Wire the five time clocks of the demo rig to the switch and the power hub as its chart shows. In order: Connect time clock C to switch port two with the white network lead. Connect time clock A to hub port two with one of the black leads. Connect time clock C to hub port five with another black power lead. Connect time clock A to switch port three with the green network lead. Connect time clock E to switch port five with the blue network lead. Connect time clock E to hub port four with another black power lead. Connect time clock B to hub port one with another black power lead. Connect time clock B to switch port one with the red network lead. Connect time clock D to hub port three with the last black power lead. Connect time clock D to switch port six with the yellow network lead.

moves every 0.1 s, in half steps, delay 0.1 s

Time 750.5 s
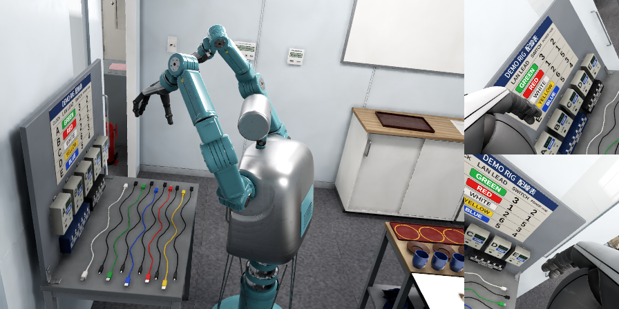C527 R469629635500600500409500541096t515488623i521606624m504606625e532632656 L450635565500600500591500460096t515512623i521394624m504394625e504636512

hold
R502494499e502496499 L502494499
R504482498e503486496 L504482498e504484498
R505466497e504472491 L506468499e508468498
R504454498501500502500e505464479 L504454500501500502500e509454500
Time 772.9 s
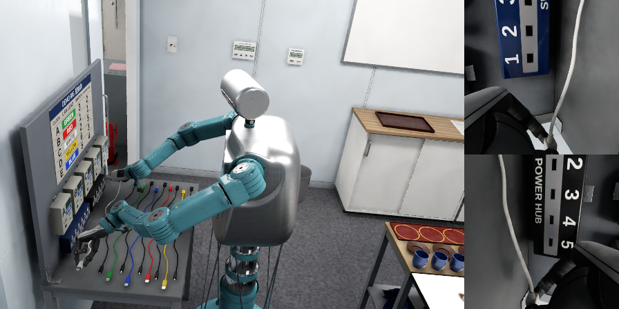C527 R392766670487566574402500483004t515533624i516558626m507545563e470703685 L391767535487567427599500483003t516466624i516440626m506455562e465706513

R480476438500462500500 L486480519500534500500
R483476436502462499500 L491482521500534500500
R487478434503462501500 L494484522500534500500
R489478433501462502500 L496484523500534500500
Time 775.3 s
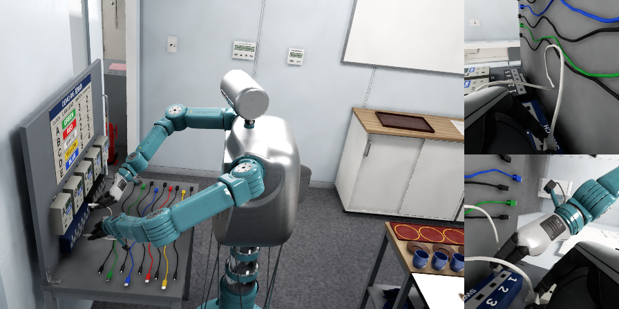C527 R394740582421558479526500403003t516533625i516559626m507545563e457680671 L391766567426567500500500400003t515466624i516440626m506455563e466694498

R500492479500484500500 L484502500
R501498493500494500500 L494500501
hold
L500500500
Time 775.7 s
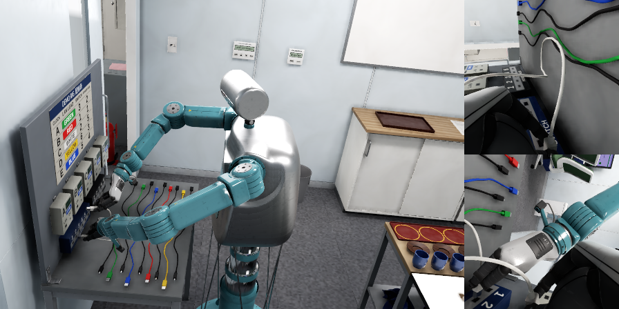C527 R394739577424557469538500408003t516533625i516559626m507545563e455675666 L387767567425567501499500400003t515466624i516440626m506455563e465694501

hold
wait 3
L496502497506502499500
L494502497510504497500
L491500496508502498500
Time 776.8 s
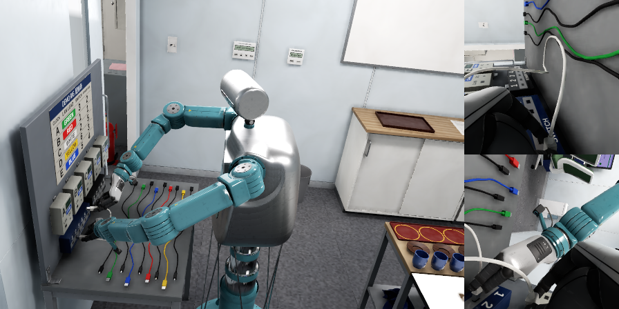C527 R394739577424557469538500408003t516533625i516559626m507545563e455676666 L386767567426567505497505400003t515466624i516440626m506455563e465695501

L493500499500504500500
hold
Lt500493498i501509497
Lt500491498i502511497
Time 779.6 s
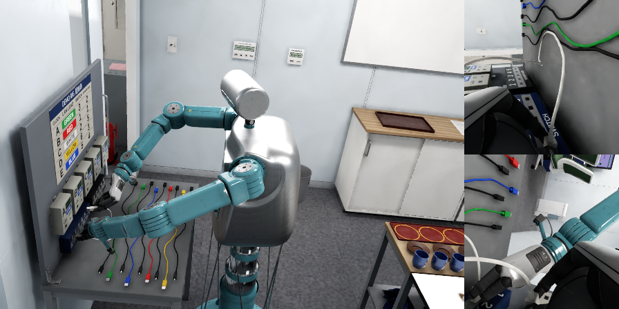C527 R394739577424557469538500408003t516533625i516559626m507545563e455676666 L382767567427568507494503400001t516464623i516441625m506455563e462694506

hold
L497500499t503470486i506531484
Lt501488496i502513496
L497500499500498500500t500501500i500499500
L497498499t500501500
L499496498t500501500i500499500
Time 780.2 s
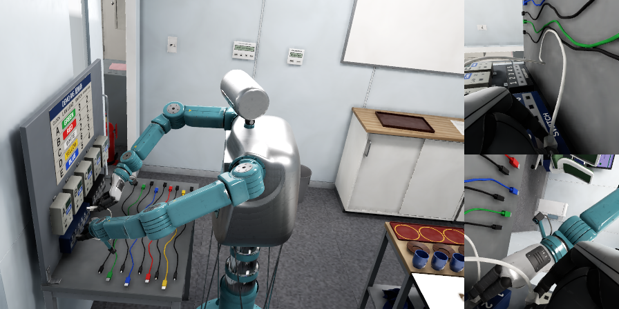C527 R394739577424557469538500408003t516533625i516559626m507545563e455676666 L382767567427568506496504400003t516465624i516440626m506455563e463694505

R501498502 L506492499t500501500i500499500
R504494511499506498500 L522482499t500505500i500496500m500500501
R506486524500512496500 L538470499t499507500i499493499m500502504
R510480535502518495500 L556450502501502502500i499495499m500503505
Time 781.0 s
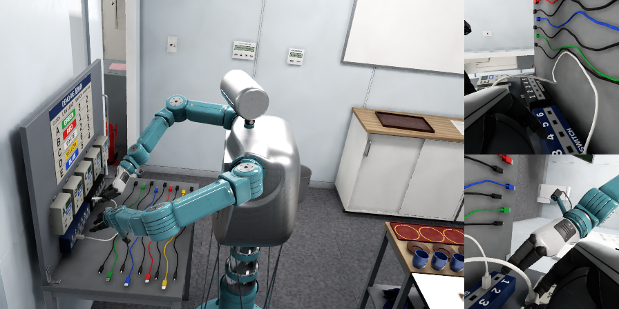C527 R397734587423562482523500403003t516533625i516559626m507545563e457670675 L397751567426566508493504400014t515473624i515432625m506457569e467682491

R506490561501522493500 L547416540500516504500m500500502
R493506554502518495500i501492498 L529418553500518504500m500500502
R482520546502516495500 L512420564498518505500m500500502
R475528537500514496500 L496422568498518505500m500500502
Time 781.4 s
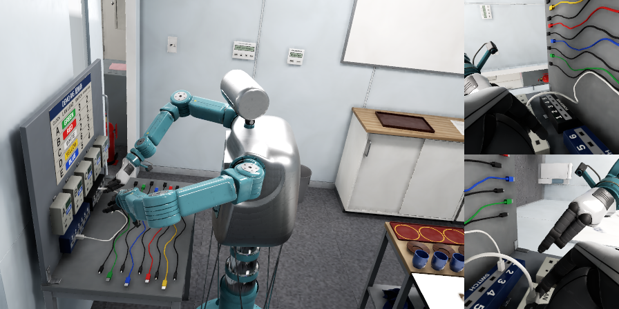C527 R398733600425565495506500400003t516534624i516560626m507545562e461669685 L407731577424563518479502402014t515474624i515432625m506457572e466665491

R471524527501510497500 L483426569500516504500m500499502
R470518516 L466434559501516506500
R472510506500502500500 L453444548501516506500
R476506502 L448456535500514504500
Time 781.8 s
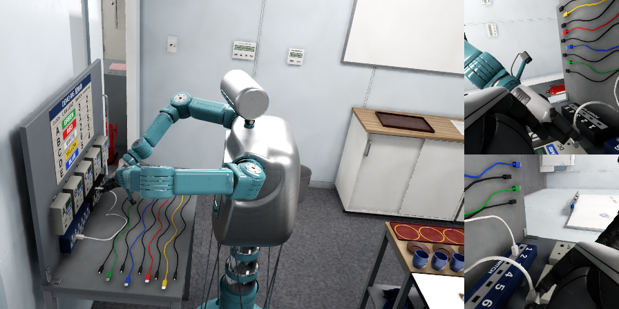C527 R393737606426567500500500400003t516534624i516560626m507545562e461671684 L403718590424560526469501405014t515474624i515433625m506457574e462654500

R480504502 L453468523500512504500
R488502500 L473482513
hold
hold
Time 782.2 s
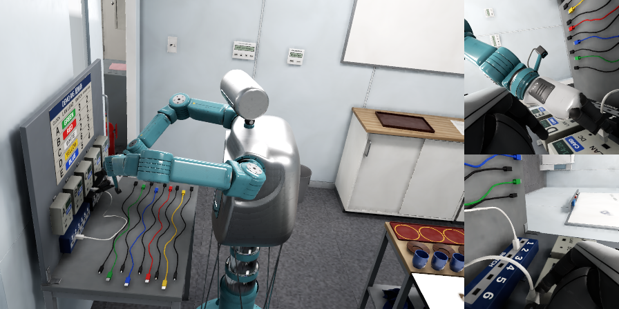C527 R388738606426567500499500400003t516534624i516560626m507545562e460671682 L394711596425558532461500408014t515474624i515433625m506456574e460649509

L500500500
hold
hold
R496500502501498497500
R494500501500494496500
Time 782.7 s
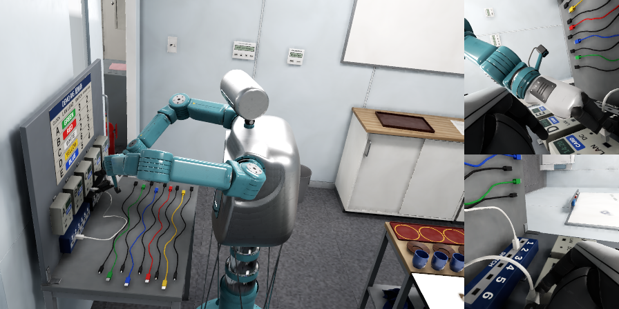C527 R388738606426567500499500400003t516534624i516560626m507545562e459671682 L394710596425558532461500408014t515474624i515433625m506456574e460649509

R491498500500492496500t500507498i502490497
R492500502501494497500
R494498501
R494498501
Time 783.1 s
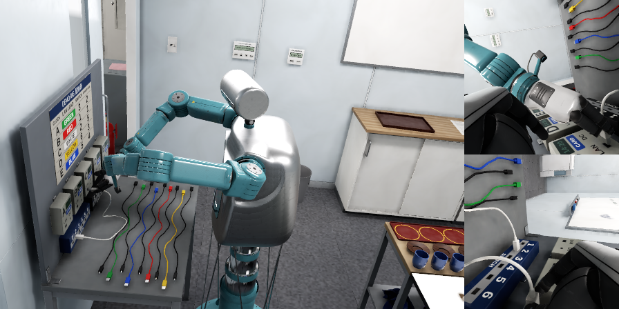C527 R387738606428569497504500400003t516534624i516559626m507545562e458667679 L394710596425558532461500408014t515474624i515433625m506456574e460649509

R494500501502498499500
R493500499
R493500499500498500500
R494500501500496500500
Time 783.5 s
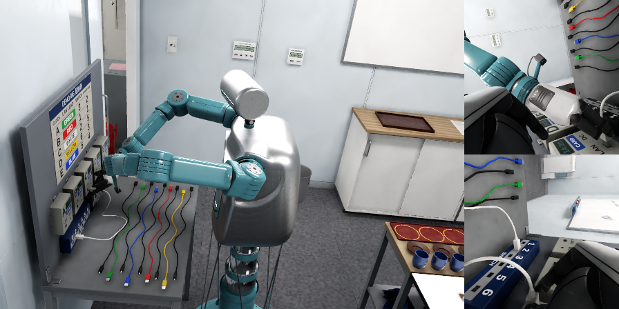C527 R385738606428569497505501400003t516534624i517559626m507545562e458665677 L394710596425558532461500408014t515474624i515433625m506456574e460649509

R495500503
Rt500509497i501489496
Rt500511497i501488496
Rt500513496i501486496
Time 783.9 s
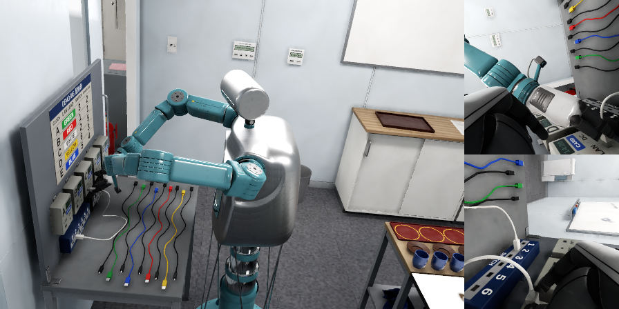C527 R385738606428569495507501400003t516534624i516559626m507545562e458665676 L394710596425558532461500408014t515474624i515433625m506456574e460649509

R496500502500500500500t501518493i503482493m500500501
R492500502502498499500t503529486i506470485
R488500502504496500500t505538480i508462478
R483500502505494502500i507462477
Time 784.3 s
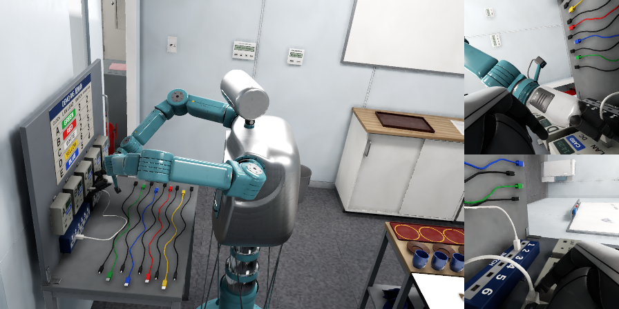C527 R385738606428570495508501400002t516535624i516558626m507545563e457664676 L394710596425558532461500408014t515474624i515433625m506456574e460649509

R480500504t504537480
R481500506503498501500
R481500508m500500499
R479498507 L497502499
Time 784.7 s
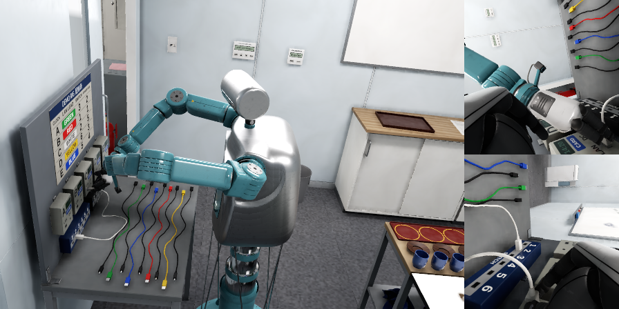C527 R383738606429570494512503401001t518536623i516558626m507545563e457661672 L395710596425558532461500408014t515474624i515433625m506456574e460649509

hold
R480500504
R479502503
R480504504
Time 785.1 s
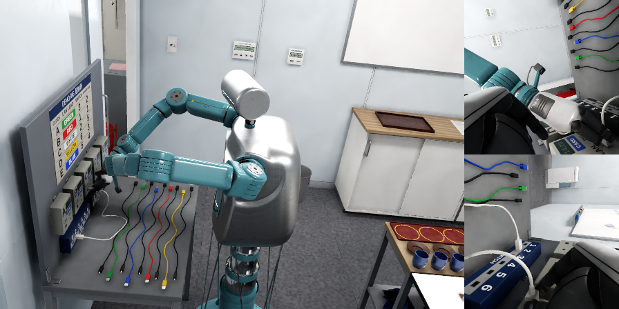C527 R383738606429570494512503401001t518536623i517559626m507545562e456661671 L395710596425558532461500408014t515474624i515433625m506456574e460649509

R483504507
R483502507
Rt501536481
R489500504498506501500
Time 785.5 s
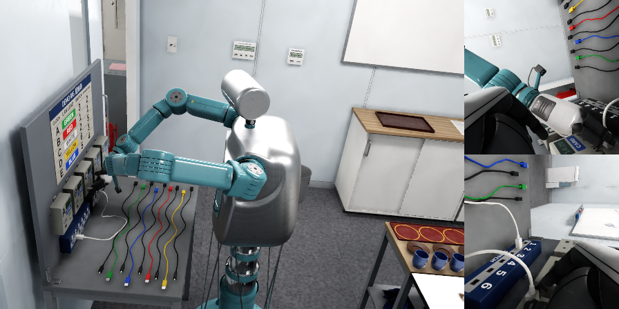C527 R382738606429570494512503401000t518536623i516559626m507545562e456661670 L395710596425557532461500408014t515474624i515433625m506456574e460649509

R494500501498508501500
R496502500496510502500
R496502500496510502500
hold
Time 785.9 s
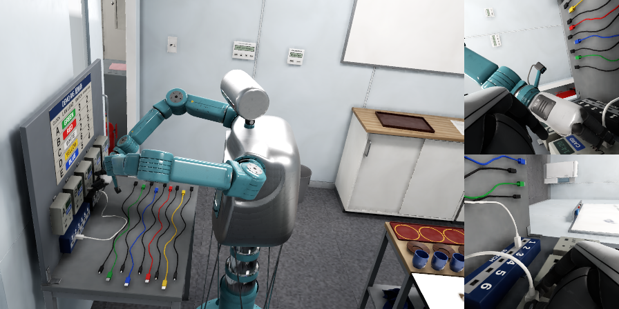C527 R382738606428570496508502400001t517536623i516558626m507545562e457663672 L394710596425558532461500408014t515474624i515433625m506456574e459649509

R494500501
R494500501500502500500
hold
Rt501528487i505469484 L496502497t500498500i500502500
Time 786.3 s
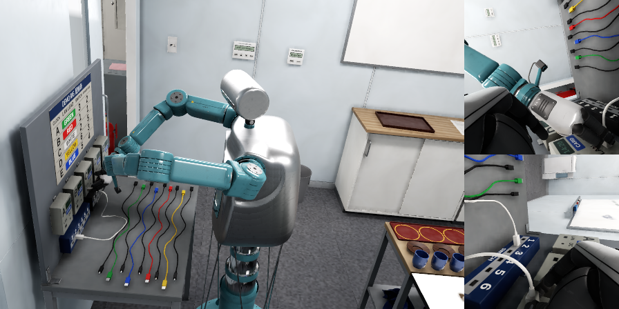C527 R382738606428569497505501400001t517536623i516558626m507545562e457664673 L394710596425558532461500408014t515474624i515433625m506456574e459649509

R496500502t500510497i501489496 L489512488500492500500i500503500
R498500501t500499500i500501500 L482524476499484498500t500493499i501508498m500500498
R498498501t500499500i500501500 L478530473499476498500t500499500i500502499m499500500
Rt500499500i500501500 L479532475499470498500i500498500m500500501
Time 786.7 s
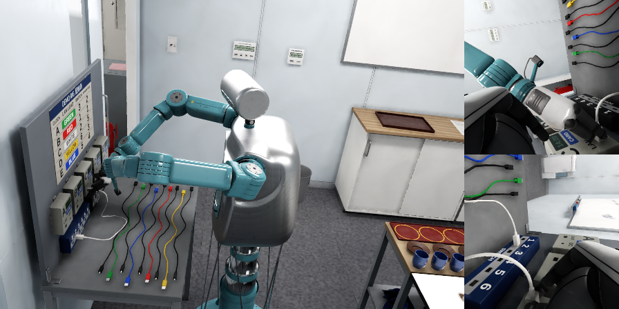C527 R382738606428569497505501400003t517534624i516560626m507545562e457664674 L392713593423558528466500406009t515471624i515437625m506456574e459651508

R501496502t500499500i500502500 L484530479499468498500
R508494502t499495499i499505499m500500502 L487528480501468497500
R523486501t499492500i499508499 L488526479502468499500
R533478502t499494500i499505499m500499507 L490526478500468500500
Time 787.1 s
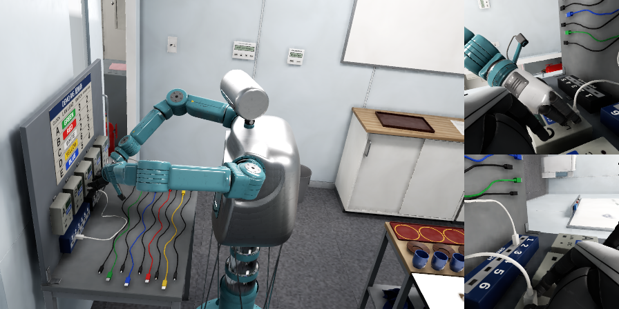C527 R383737606428569497505501400007t517532624i516563626m507545563e457663675 L388719588420559510488500401010t515471624i516435625m506456575e459657506

R530472513500510500500t499497501m500499504 L493526479499468498500e496522502
R523472526500522500500m500500506 L496524480499468498500e495520507
R514476538500530500500i500499500 L497524479499468498500e497518504
R507482546500532500500m499501503 L501524477501468497500e497522504
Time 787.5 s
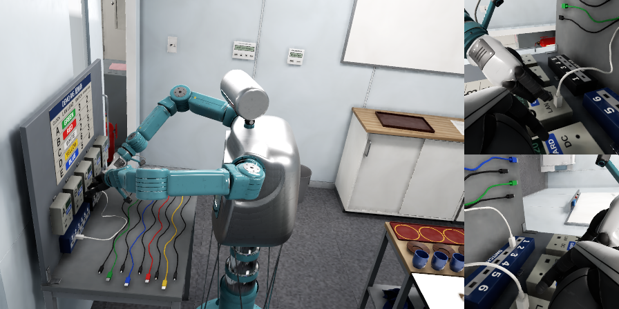C527 R389731609428569503497501400015t516526624i515568625m507544569e460662683 L387725582421560491512500401010t515471624i516435625m506456575e458663506

R505492554498534501500m500500502 L503526476502470499500e497524504
R504504562498536501500m500500502 L504526475500470500500
R498518567500536500500 L506524474499468498500
R492524568501536502500m500500502e511522519 L508526473501468497500
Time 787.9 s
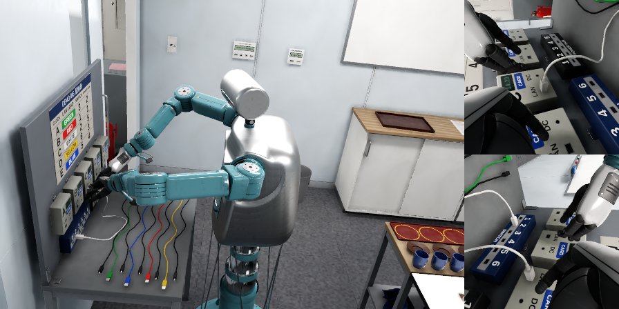C527 R390730621431569520472500404015t516526624i515568625m506544572e464665691 L387730576426561473534501406010t515471624i516435625m506456575e457667507

R491528567501534502500 L510528472502468499500
R493532566501534502500 L512528473502468499500
R494532567501536502500 L512528473501468497500
R495532569500536500500 L513530470499468498500
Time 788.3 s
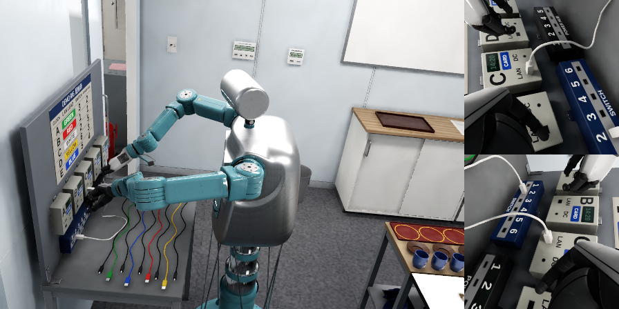C527 R389735637438568538448500414015t516526624i515568625m507544574e466671695 L390736569435563457556501417010t515471624i516435625m506456575e457673509

R498532567502534499500 L515532469499468498500
R503534564503534501500e505520504 L516530471502470499500e498520513
R508534564501536502500e504518503 L518532470502470499500e498520513
R510534563501536502500 L518534467502468499500e500524512
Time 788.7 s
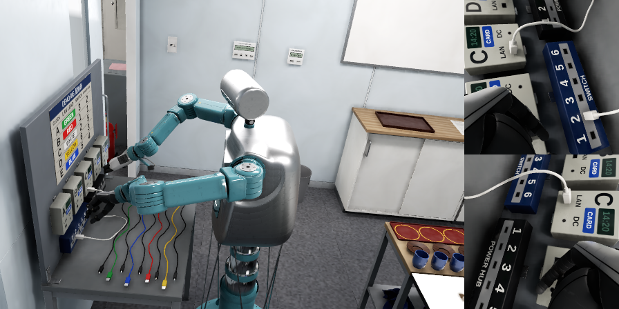C527 R389742652450568553428501431015t516526624i515568625m507544574e468676697 L393742563447564444573500432010t515471624i516435625m506456575e457678511

R513534561500536500500 L518534467502468499500
R517534559500534500500 L518534467502468499500
R520534557502534499500 L519536469501468497500
R524534556503536501500 L521536468501468497500
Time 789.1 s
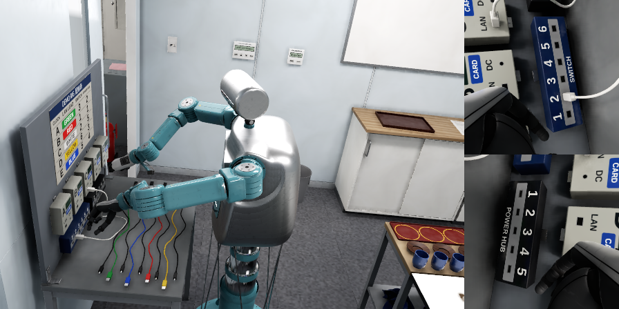C527 R392750666465568564412500452015t516526624i515568625m507544574e469681698 L398750555462565434587501451010t515471624i516435625m506456575e457683513

R527536554501536502500 L521534468500468500500
R531536552500534500500 L521534468500468500500
R534536550502534499500e503518496 L522536470502470499500
R534536545503534501500 L523536471502470499500
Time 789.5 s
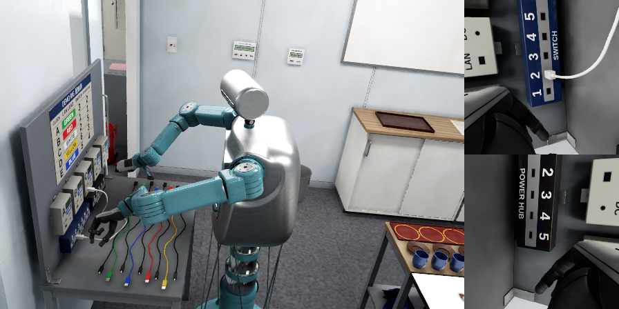C527 R399757678482568571403500476015t516526624i515568625m507544574e471686698 L403757548480566428596500473010t515471624i516435625m506456575e458690515

R533536539503532501500 L517538477502476499500e505524513
R530538534500526500500 L511542487500482500500e505522518
R521538522500514500500 L504540495
R511536512 L500532500
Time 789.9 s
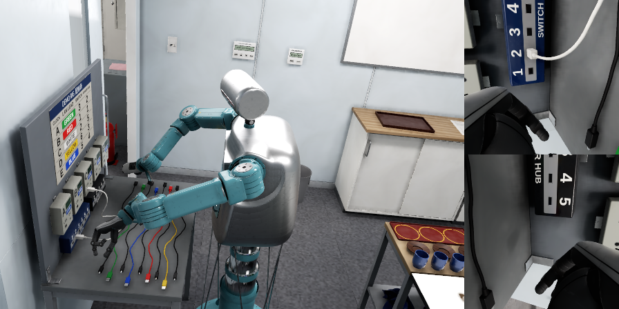C527 R406765686499567574400500499015t516526624i515568625m507544574e471691697 L407766543493567426600500491010t515471624i516435625m506456575e459695518

R503520505 L498518501
R501508502
hold
R500500500
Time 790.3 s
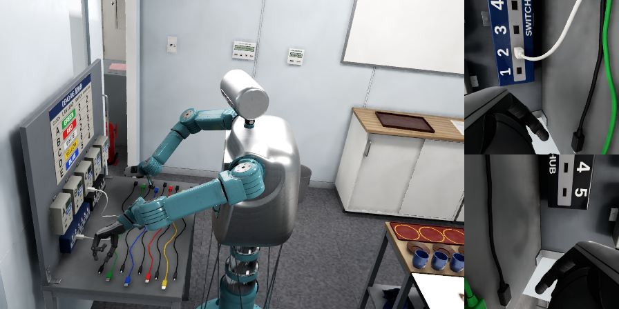C527 R408770688500567574400500501015t516526624i515568625m507544574e472694696 L407770543494567426600500492010t515471624i516435625m506456575e460698520

R499502498 L500504500500498500500
R499522498 L499522498503494501500
R500542496 L499540498503492501500
R501544497 L499542498
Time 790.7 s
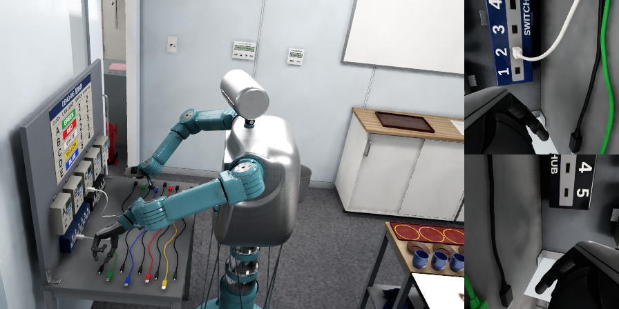C527 R408773688500567574400500501015t516526624i515568625m507544574e472696694 L407773543496567426600500495010t515471624i516435625m506456575e461701522

R499534498 L501536502
R500524500 L500524500
R500516500 L500516500
L500508500500500500500
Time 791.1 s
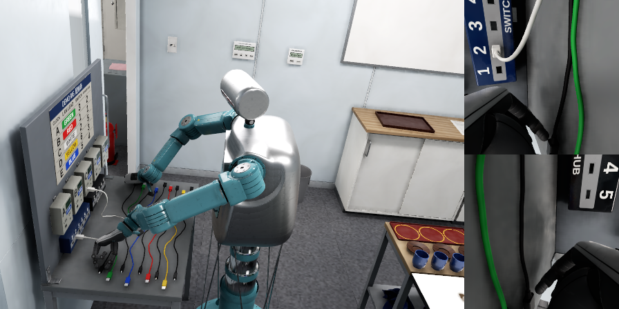C527 R408780688500567574400500501015t516526624i515568625m507544574e472700692 L407780543497567426600500496010t515471624i516435625m506456575e462704524

hold
R500502500 Lt501498500i500501500m500500499
R500502500500502500500t501501500 Lt501493499i501506499m500500497
Lt501489497i501510497
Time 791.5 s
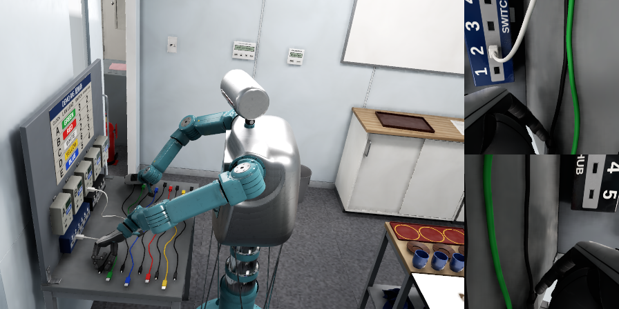C527 R408780688500567574400500501015t515526624i515568625m507544574e472700691 L407780543497567426600501496010t515471624i515435625m506456574e462705525

Lt501492498i501508498m500500497
Lt500497500i500503500m500500497
Rt501504500i500497500 Lt501501501i500499501m500500497
Rt501505500i500496500 Lt501495499i501504499m500500497
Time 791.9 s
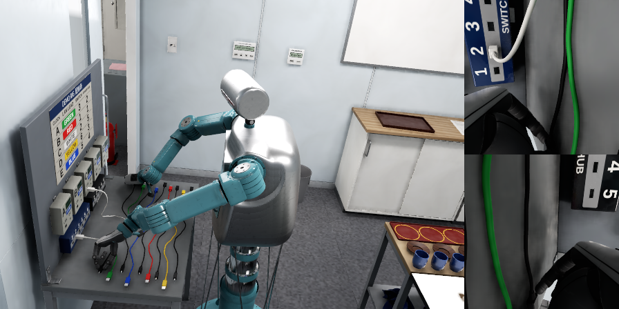C527 R408780688501567574400500501014t514526624i515568625m507544574e472700691 L407780543497567426600501496001t515465623i516441624m507456570e462705525

Rt501505500i500496500 Lt502489496i502510496m500500497
Rt501505500i501495500 Lt502488496i502511496m500500497
Rt501505500i501495500 L502504499t502488496i502512496m500500497
Rt501505500i501494500 Lt501488496m500500497
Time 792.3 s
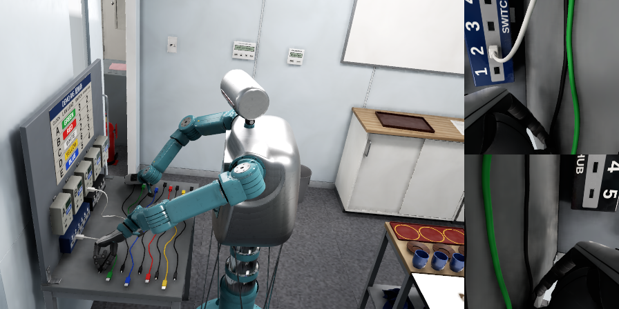C527 R408780688501567575400500501007t515532625i515564626m507544574e472700691 L407780543497567426600501496000t515463623i516441624m507456566e462705525

R500504500t500505500i500494500
Rt501503499i501495499 Li502513496m500499498
Rt502510496i502490496m500500498
Rt502516494i503484494m500500497
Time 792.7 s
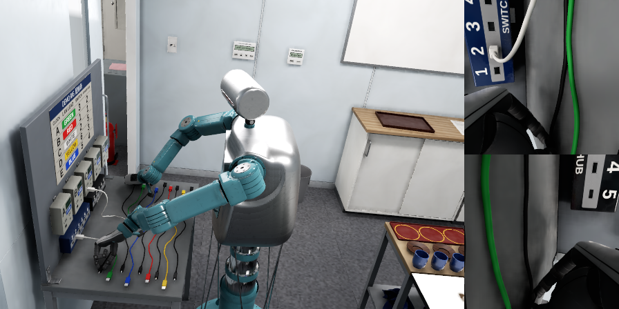C527 R408780688501567575400499501004t515534625i515561626m507544574e472700691 L407780543496567426600501496000t515463623i516441624m507455563e462705525

Rt502517494i503483493m500500497
Rm500500497
Ri503483494m500500497
R502504499m500500497
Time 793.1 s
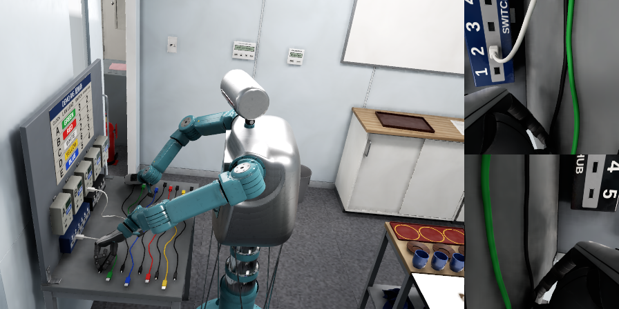C527 R408780688501567575400499501002t515535624i516560625m507544570e472700691 L407780543496567426600501496000t515463623i516442624m507455563e462705525

Rm500500497
hold
Rm500500497
hold
R502502499m500500497 L501502497
R502494499 L501494497
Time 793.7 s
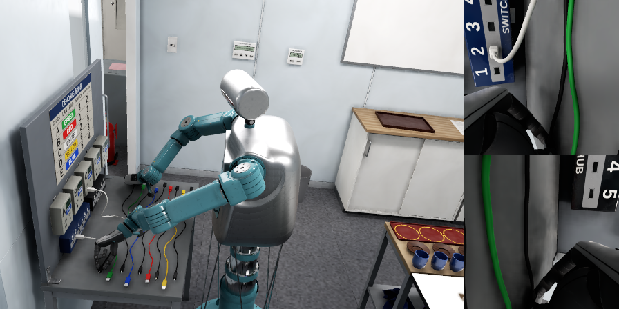C527 R408780688501567575400499501002t515535624i515561625m507544566e472700691 L407780543496567426600501496000t515463623i516442624m507455563e462705525

R500484500e498484508 L502484499
R498470501t501513496i502486495m500501498e498478513 L500470500t502490497i502511496
R500466500t501508498i501491497e499476514 L500466500t501495499i501506498
R500478500t501507498i501492498 L499478498t501496500i501504499
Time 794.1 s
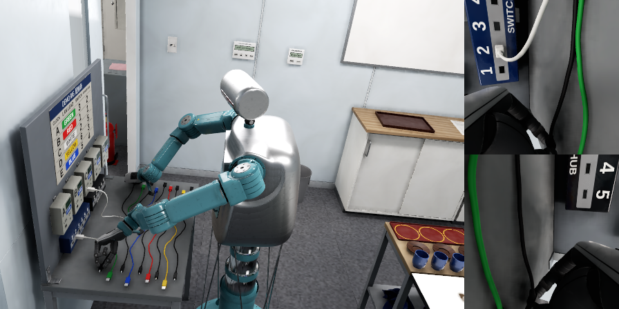C527 R408777688501567574400500501003t515535624i516561625m507545563e472698693 L407777543497568426600500496000t515463623i516442624m507455563e461703523

Li500504499
Lt501494499i500505499
hold
Lt501494498i501507498
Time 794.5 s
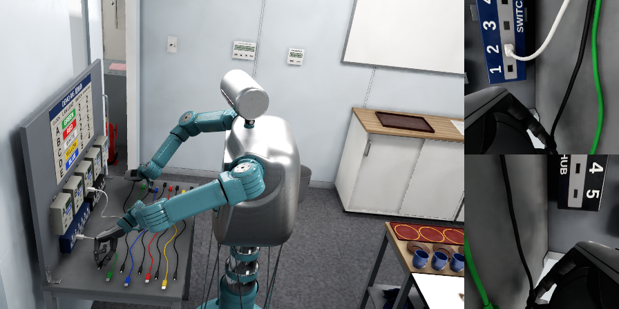C527 R408774688501567574400500501004t515534624i515561626m507545562e471696694 L407774543497567426600500496001t515464624i516441625m507455563e461701522

R504496500 L503496501
R523482496500496500500 L514484504500502500500e495486491
R545468496500494500500 L528470505500506500500e493478479
R563456495500492500500 L544458506500508500500e496474468
